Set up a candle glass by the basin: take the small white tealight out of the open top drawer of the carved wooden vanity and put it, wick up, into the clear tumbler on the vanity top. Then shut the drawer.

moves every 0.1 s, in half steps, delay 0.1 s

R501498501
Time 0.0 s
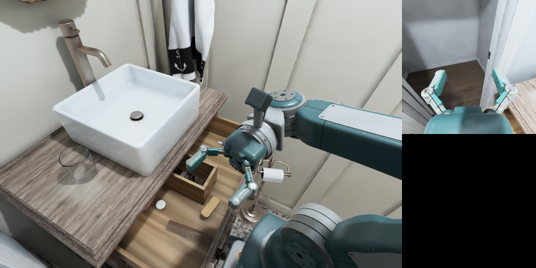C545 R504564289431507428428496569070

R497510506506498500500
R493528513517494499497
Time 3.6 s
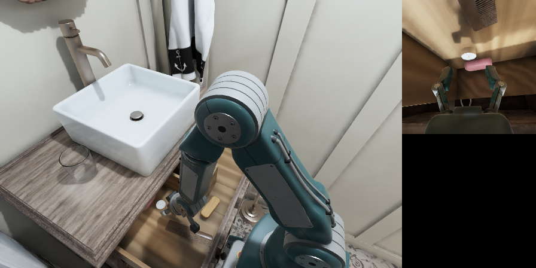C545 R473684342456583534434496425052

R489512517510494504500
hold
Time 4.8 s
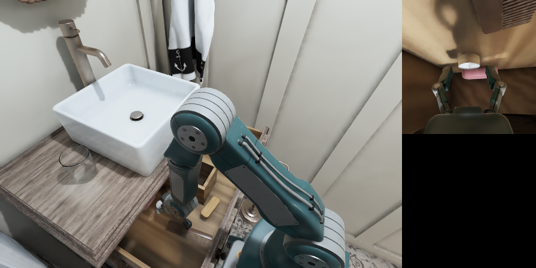C545 R465695348453580537437500422052

hold
hold
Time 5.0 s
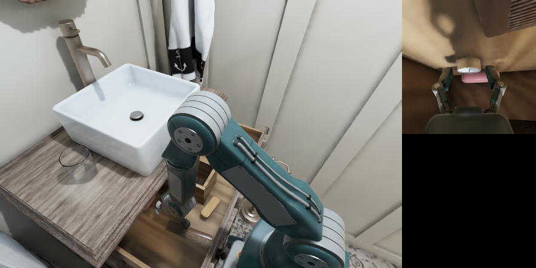C545 R464697349453580537437500422052

R503496500501500501460
R503496500501500501460
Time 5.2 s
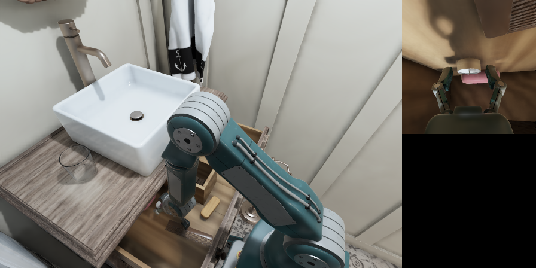C545 R464697349453580537437500422052

R503498500500500500460
R503498500500500500460
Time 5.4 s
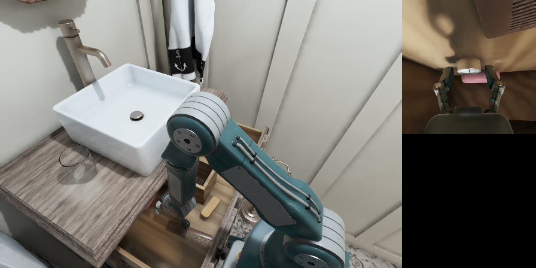C545 R464697349453580538437500422044

R501498501500500500490
R500498500500500500490
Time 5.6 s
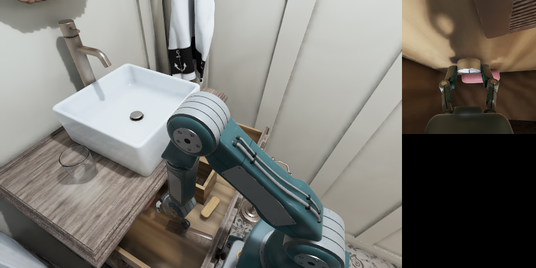C545 R464697349453580538437500422037

R500498500500500500490
hold
R503498500
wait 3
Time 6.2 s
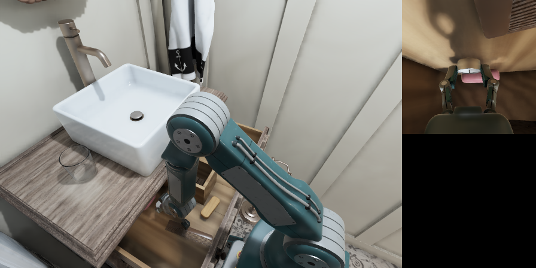C545 R464697349453580538437500422037

hold
R511480491
R523462481497498500500
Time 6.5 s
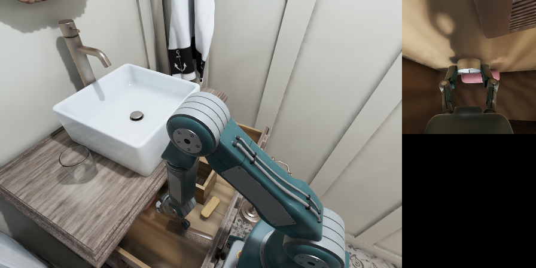C545 R464696349453580538437500422037

R533444468494492497500
R540434455491488495500
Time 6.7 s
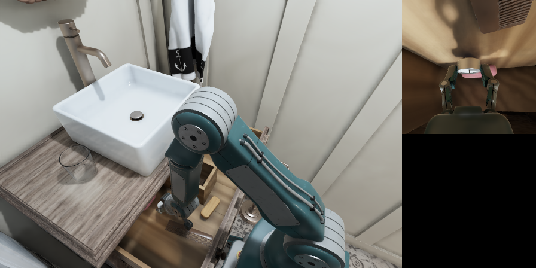C545 R467692346453580536438499421037

R538422448488488492500
R531414450486486489500
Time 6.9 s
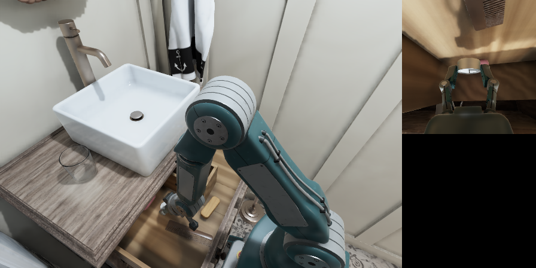C545 R470686342453582533441499419037

R524406454484486488500
R519402457485488486500
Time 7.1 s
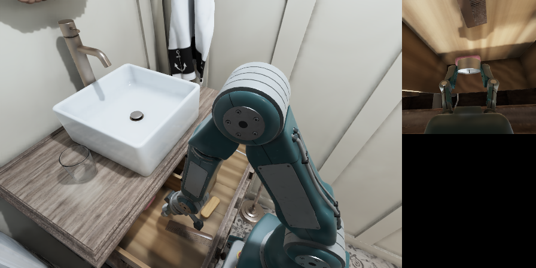C545 R474675335455586524447496416037

R512400461485490486500
R505398466487490488500
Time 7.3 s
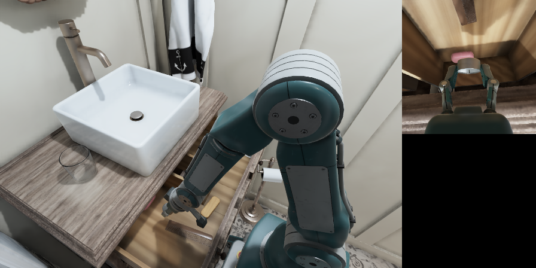C545 R476664331459589518450495414037

R492396471490490488500
R477396475493490487500
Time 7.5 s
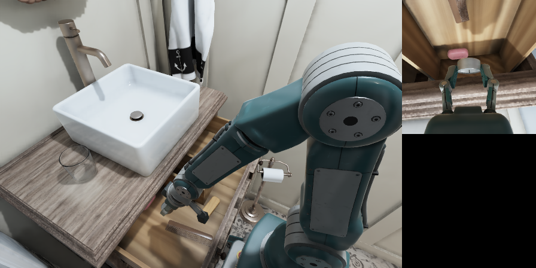C545 R476653327462592513453493412037

R459402486494492486500
R443408496495492485500
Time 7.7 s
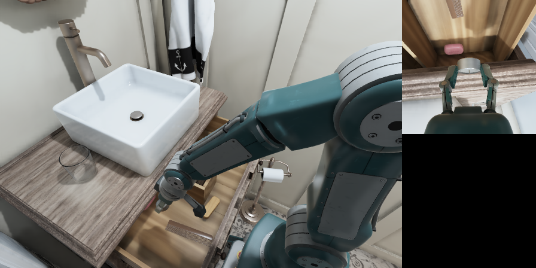C545 R473642325466594509456493411037

R431418506497494486500
R421426514498494490500
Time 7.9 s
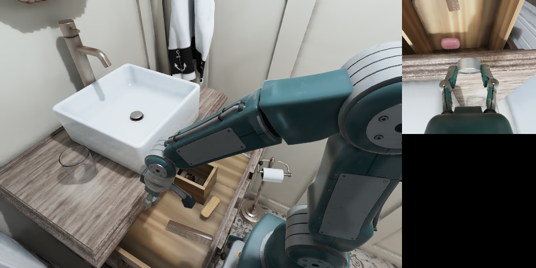C545 R467633325472596507458494410037

R414434521498494490500
R415440527498496490500
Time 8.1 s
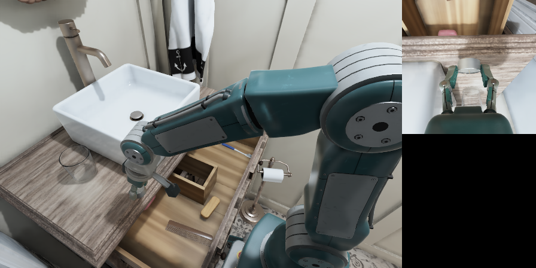C545 R458625326475597506459496409037

R413444531500496492500
R415446535500494492500
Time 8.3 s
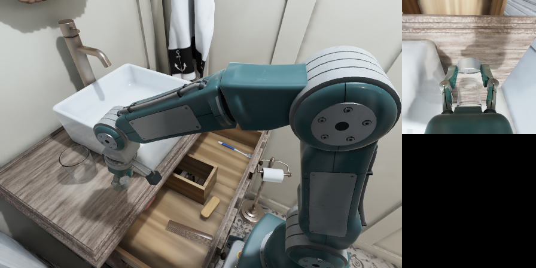C545 R451621328479598505460496408037

R413450539498494493500
R414454542498496493500
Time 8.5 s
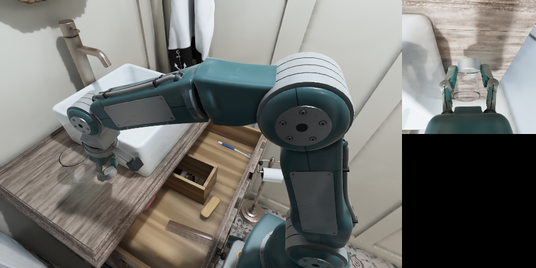C545 R439613333483598504463498407037

R412464544501496493500
R412474544500496494500
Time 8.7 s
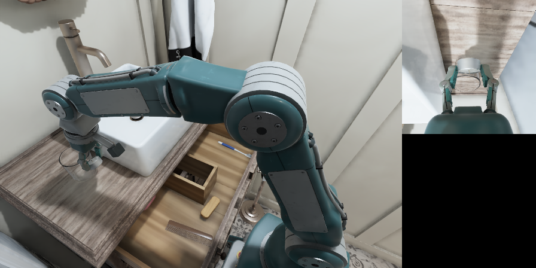C545 R429609338486599504464498407037

R416488542500496494500
R426498540500496497500
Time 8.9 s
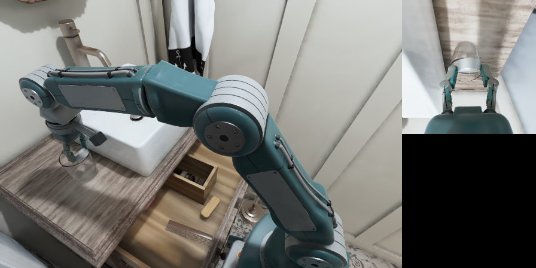C545 R419607342489599503465499406037

R446506531501496499500
R465508519
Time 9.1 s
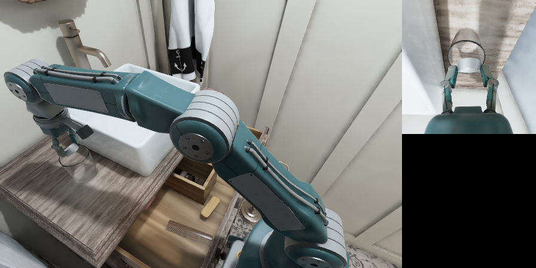C545 R412607346490599503467500406037

R483504509
hold
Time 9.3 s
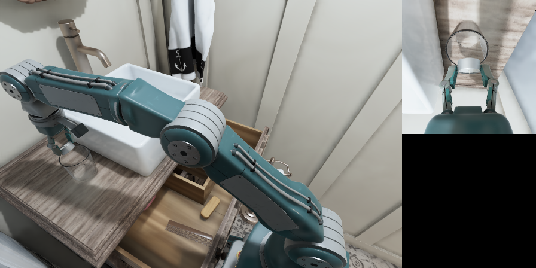C545 R409608348490599504467501405037

R503496503
hold
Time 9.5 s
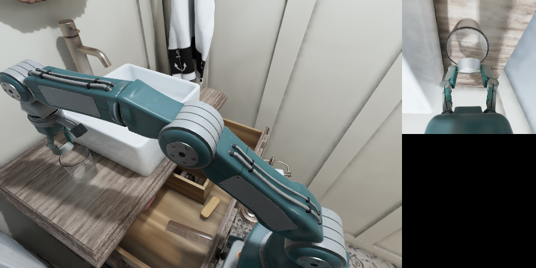C545 R408608348490599504467501405037

R504500501
R508514500
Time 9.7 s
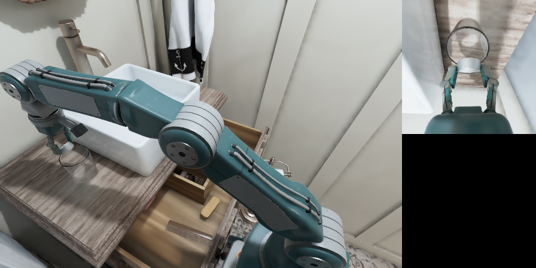C545 R408608348490599504467501405037

R514528500497500500500
R514538500
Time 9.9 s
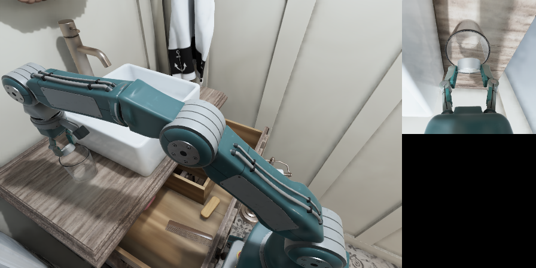C545 R409611348490599504467500405037

R511544500
R507546501
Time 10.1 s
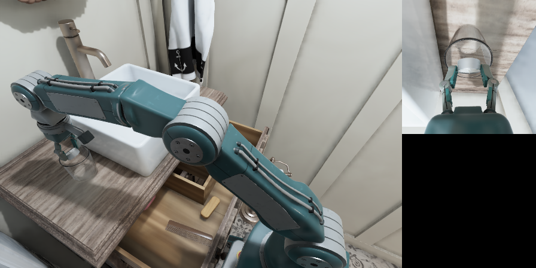C545 R410616348490599503467499405037

R504542501
R504536501
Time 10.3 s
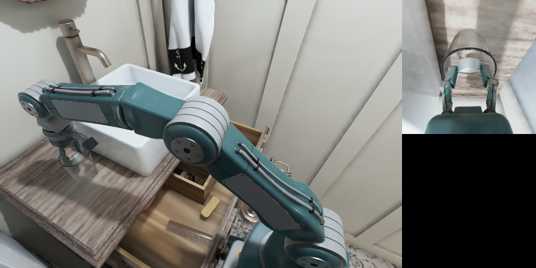C545 R410621348490599503467499405037

R503528500
R503522500
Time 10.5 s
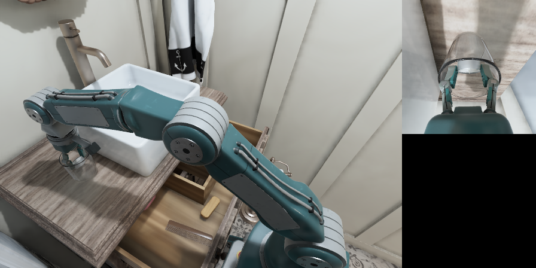C545 R410625348490599503467499405037

R503522500
R503520500
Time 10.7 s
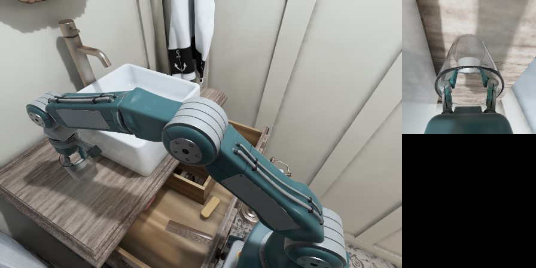C545 R410627348490599503467499405037

R503516500
R504508501
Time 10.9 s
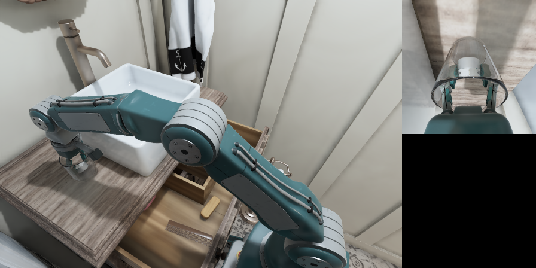C545 R410631348490599503467499405037

hold
hold
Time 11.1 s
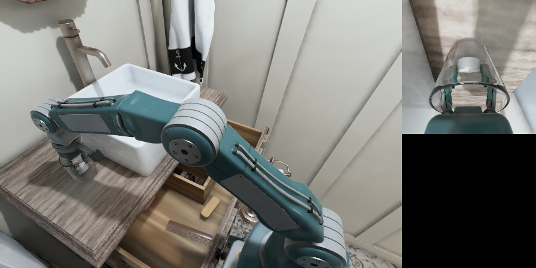C545 R410631348490599503467499405037

R503498500500500500510
R503498500500500500503
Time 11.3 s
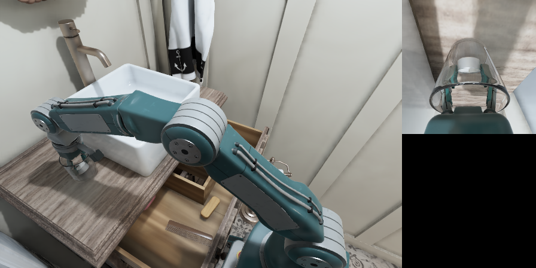C545 R410631348490599503467499405037

R503496500500500500493
hold
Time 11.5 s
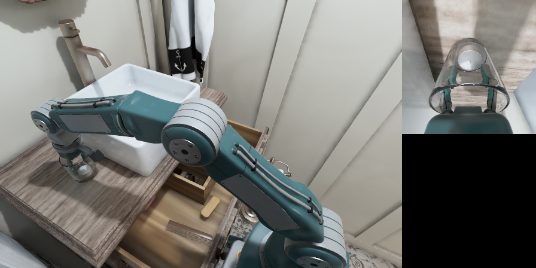C545 R410632348490599503467499405037

hold
R503496503500500500503
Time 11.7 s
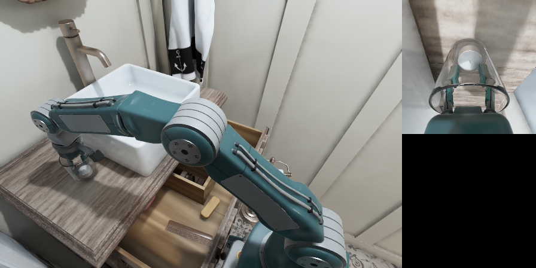C545 R410632348490599503467499405032

hold
hold
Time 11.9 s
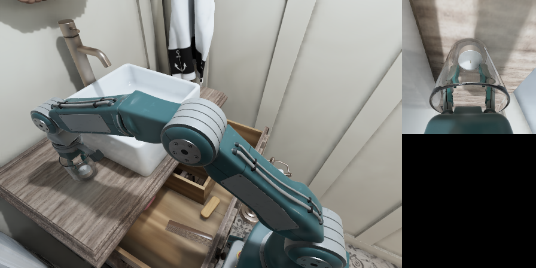C545 R410632348490599503467500405035

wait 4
R503496500
R506494500
hold
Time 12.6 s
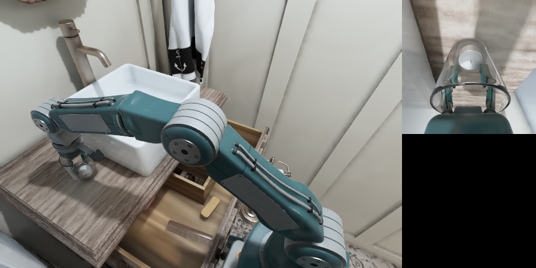C545 R410631348490599503467500405035

hold
hold
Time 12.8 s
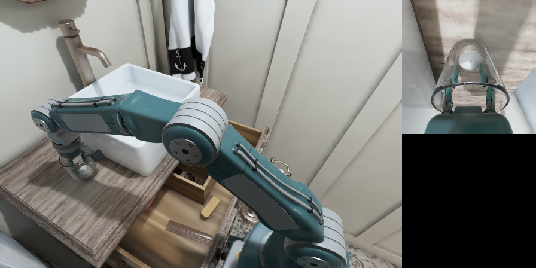C545 R411631348490599503467500405035

R503474500
R503450500501500501500
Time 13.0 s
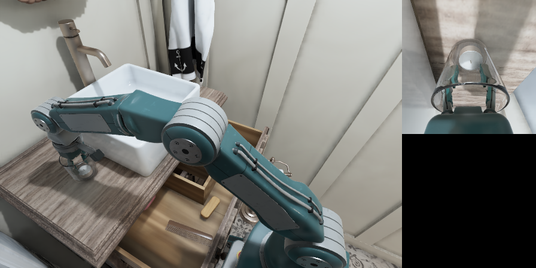C545 R411631348490599503467500405035

R501430501
R504422498500500500497
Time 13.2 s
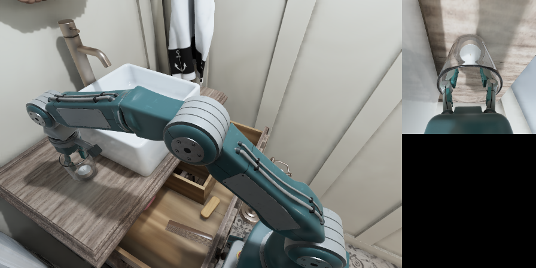C545 R411625348490599503467500405035

R521426489497502500497
R543440477496504502495
